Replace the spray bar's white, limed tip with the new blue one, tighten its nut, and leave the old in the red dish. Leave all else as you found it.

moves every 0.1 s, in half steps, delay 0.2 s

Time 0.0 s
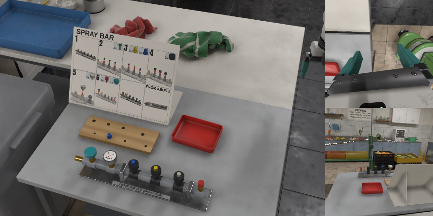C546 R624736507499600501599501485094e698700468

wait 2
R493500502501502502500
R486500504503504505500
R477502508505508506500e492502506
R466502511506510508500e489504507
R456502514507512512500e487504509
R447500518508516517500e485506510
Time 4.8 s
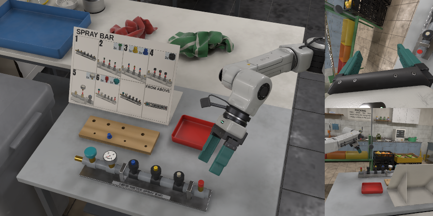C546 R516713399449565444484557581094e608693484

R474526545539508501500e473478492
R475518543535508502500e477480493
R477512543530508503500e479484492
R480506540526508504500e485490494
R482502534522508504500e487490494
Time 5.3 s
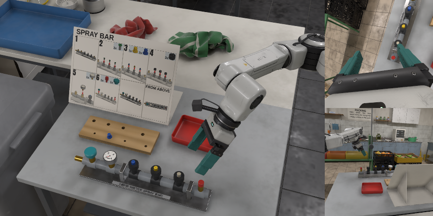C546 R508722413445580477489521597094e601688481

R483500528518508503500e487492494
R487498523516506503500e487490494
R490496518512504501500e492492498
R494498513508504500500e494496498
hold
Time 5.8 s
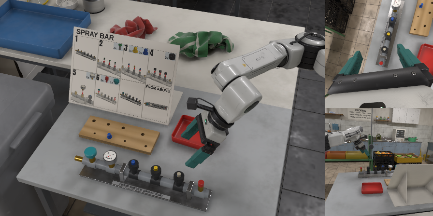C546 R504723421442581495495503600094e597686480

hold
hold
R502498499
R503498497 B502500500
R506500493 B503499499
R507502490 B504498498
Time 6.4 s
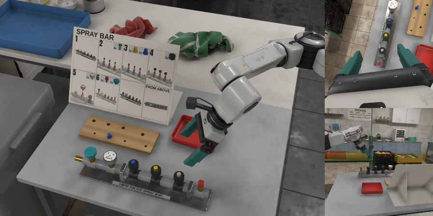C546 R503723422442581498497500600094e597685480

R512498487 B506498498
R511500484500498500500 B507498498
R514500481 B509498497
R516498480 B510498497
R515500477500498500500 B511497497
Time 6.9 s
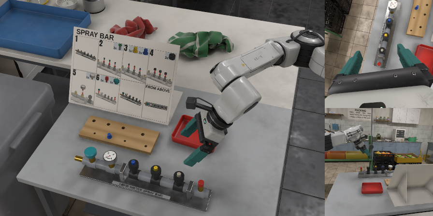C546 R503723422442581498497500600094e594685482

R520498475 B512497496
R523500473500498500500 B512497496
R524500469 B513496496
R523500471500498500500 B515496495
R524500469 B515496495
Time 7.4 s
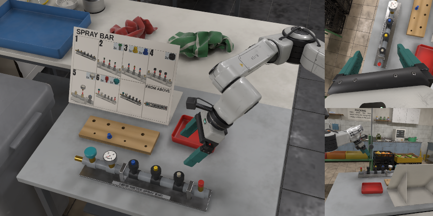C546 R503723421442581498497500600094e589685486

R525498466500498500500 B515496496
R526498468 B515496495
R524500468500498500500 B516495495
R527498466 B516495495
R526500468500498500500 B515496495
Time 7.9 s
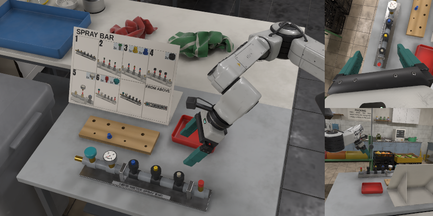C546 R503723422441581498497500600094e582685492

R526500468 B515496496
R524500469501496498500 B514496496
R523500473 B514496495
R523498473500498500500 B513497495
R518500474 B512497496
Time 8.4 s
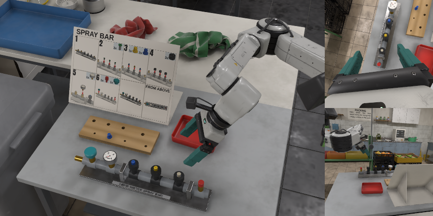C546 R503723422442581498497500600094e573684497

R518498474 B511497497
R516500480500498500500 B510497497
R516500482 B509498497
R513500485 B508498498
R511500484 B507498498
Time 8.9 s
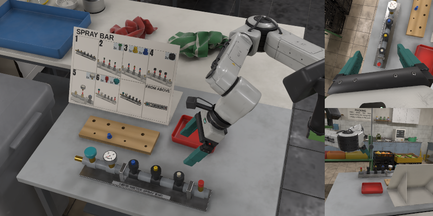C546 R503723422441581498497500600094e565684501

R509498490 B505499498
R507498492 B503499499
hold
hold
hold
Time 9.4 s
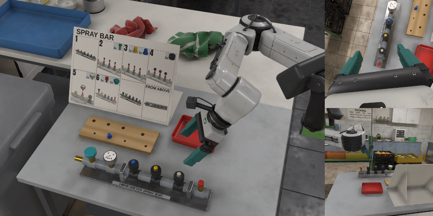C546 R503723422441581498497500600094e560683502

hold
R498510499500498492466
R496520501503498484500
R494532500503498476500
R492540500503496470500
R489546501502494465500
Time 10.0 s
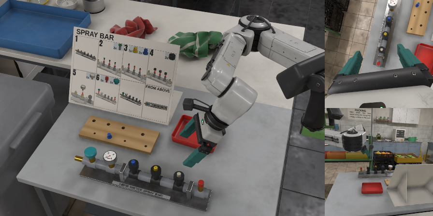C546 R502725422446584498497500600094e559684501

R491548502503494463500
R491548502503494463500
R491546502502494465500
R491542502503494468500
R494536500503496470500
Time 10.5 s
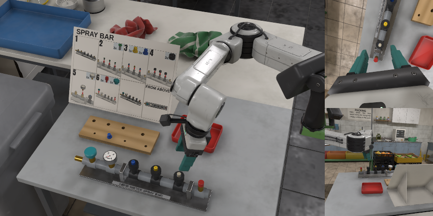C546 R500737422475597499492499600060e553687496

R496526501501496477500
R498516501500498485500
R498508499
hold
hold
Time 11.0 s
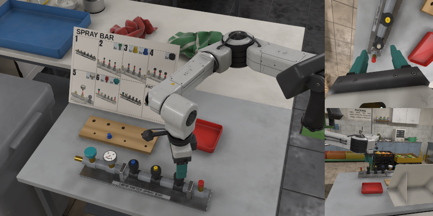C546 R498746423499600500488500599060e547690490

hold
R500502500500506500490
R500504500500514500500
R500508500500524500500
R500510500500530500500
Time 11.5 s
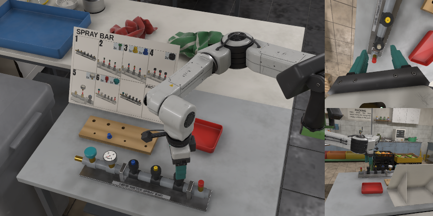C546 R498746423500600500491500600060e546690490

R502512501500532500500
R502512501500534500500
R500512500500536500500
R500514500500536500500
R500514500500534500500
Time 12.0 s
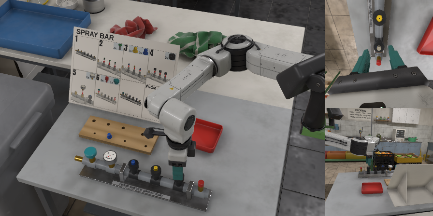C546 R498750423500600500519500598050e547692490

R500514500500530500500
R500518500500522500500
R500526500500514500500
R500532500
R502534501
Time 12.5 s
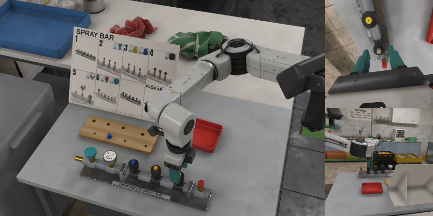C546 R498754423500600500545500589050e547696489

R502520501
R500506500
hold
R500500500500500500470
hold
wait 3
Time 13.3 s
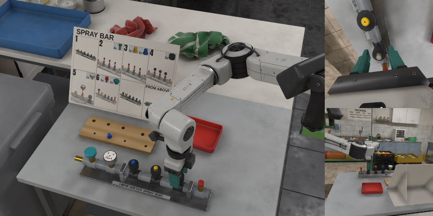C546 R498760423500600500546500589050e548699489

hold
hold
hold
hold
hold
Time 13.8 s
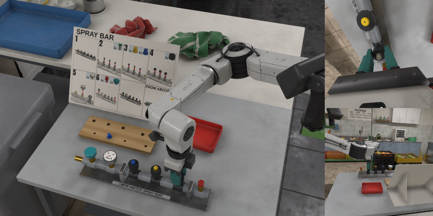C546 R498760423500600500546500589031e548699489

R500498500500452500500e498496499
R500498500500404500500
R500498500500384500500
R500498500500382500500
R500498500499382502500
R500498500499382502500
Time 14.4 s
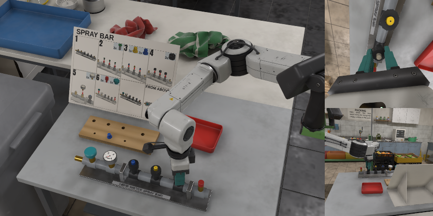C546 R498760423500600500481500598031e547696489

R500498500500382500500e498486501
R500498500500382500500
R500498500500382500500
R500498500500382500500
R500498500499382502500
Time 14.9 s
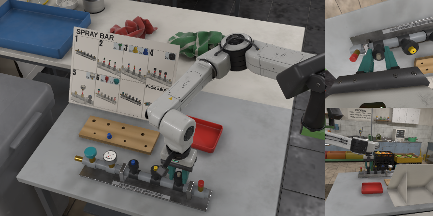C546 R498760423500600500408500539031e546691489

R500498500499382502500
R500498500500382500500e498492499
R500498500500382500500
R500498500499382502500
R500498500499382502500
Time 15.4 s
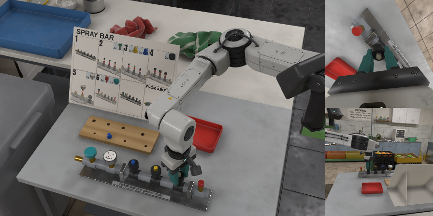C546 R498760423500600500431500428031e545687489

R498498499500382500500
R498498499500390500514
R498498499500432500509
R498498499500476500500
hold
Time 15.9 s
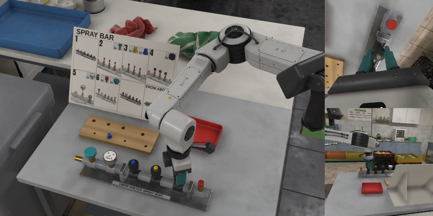C546 R498759423500600500526500403031e545683489

hold
hold
R502500501498508499500
R502500501500548500500e507512506
R500500500500592500500
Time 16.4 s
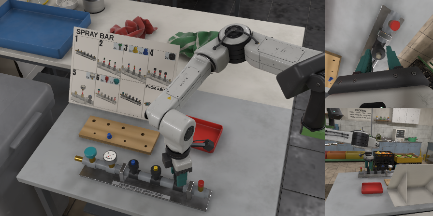C546 R498759423500600500529500404040e544683489

R501500498500612500500
R500500500500618500500
R502500501500618500500
R500500500500618500500
R500498500500618500500e504518501
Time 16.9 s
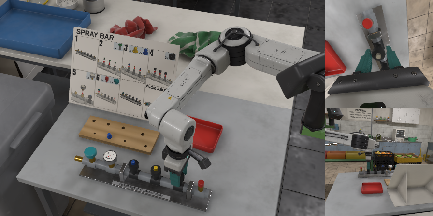C546 R498759423500600500454500411040e545686489

R500498500500618500500
R502500501500616500500
R500500500500616500500
R500500500500618500500
R500498500500618500500e504520499
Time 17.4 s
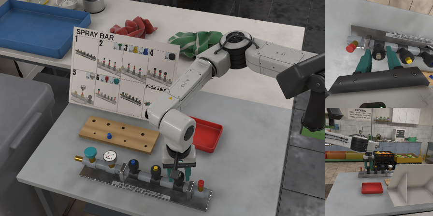C546 R498759423500600500401500510040e546689489

R500498500500618500500
R500500500500618500500
R502500501500618500500
R501500498500616500500e505526497
R500500500500616500500
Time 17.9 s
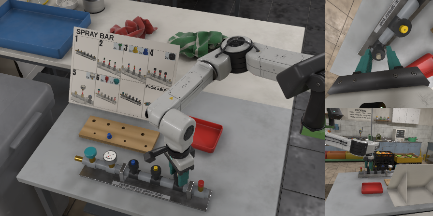C546 R498759423500600500464500593040e547694489

R500500500501618498500
R500498500502618501500
R501500498500618500500
R500498500500618500500
R501500502501618498500e506530493
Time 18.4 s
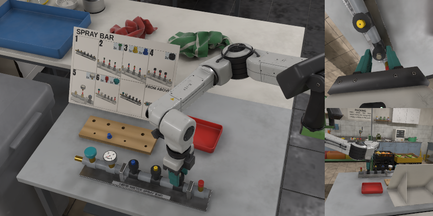C546 R498759423500600500557500582040e548700489

R501500498500616500500
R500500500500610500480
R500498500500570500500
hold
hold
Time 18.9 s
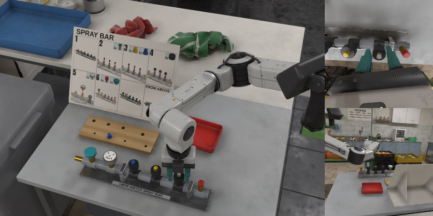C546 R498759423500600500598500483040e550707487

hold
R500500500500500500500
R500500500500492500500
R500498500500452500500
R500498500500408500500
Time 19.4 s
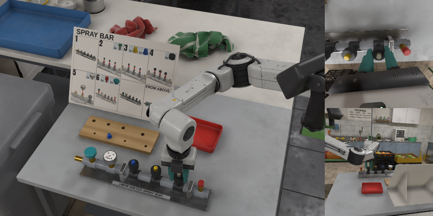C546 R498759423500600500598500479031e550708487

R500498500500386500500
R500498500500382500500
R500498500500382500500e494476505
R500498500500384500500
R500498500500384500500
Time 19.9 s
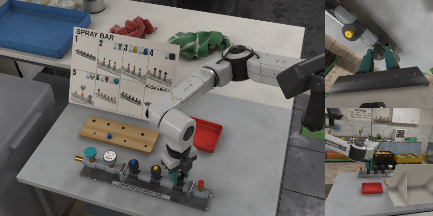C546 R498759423500600500578500563031e549702488

R500498500499382502500
R500498500499382502500
R500498500500382500500e496482501
R500498500500382500500
R498498499500382500500
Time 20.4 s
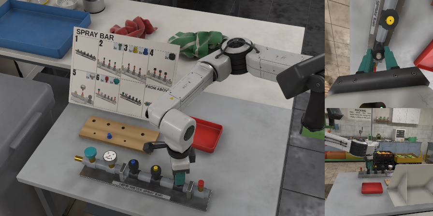C546 R498759423500600500481500598031e547695489

R498498499500382500500
R500498500499382502500
R500498500500382500500e499490502
R500498500500382500500
R501498498500382500500
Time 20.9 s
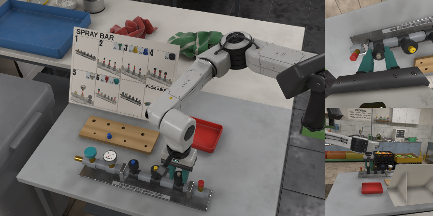C546 R498759423500600500404500528031e546690489

R500498500500382500500
R500498500500382500500
R500498500500384500500
R500498500500384500500
R500498500500382500500e497494497
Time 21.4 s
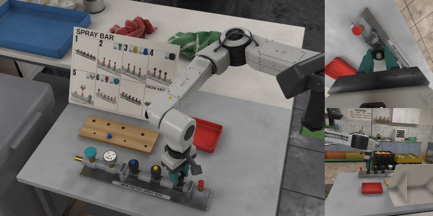C546 R498759423500600500431500428031e545686489

R500498500500382500500
R500498500500390500500
R500500500500430500500
R500500500500474500500
hold
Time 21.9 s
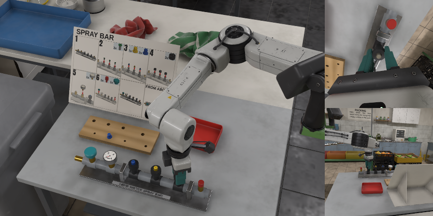C546 R498759423500600500525500403031e545684489

hold
R500500500500500500515
R500500500500500500509
hold
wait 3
R500498500500508500500
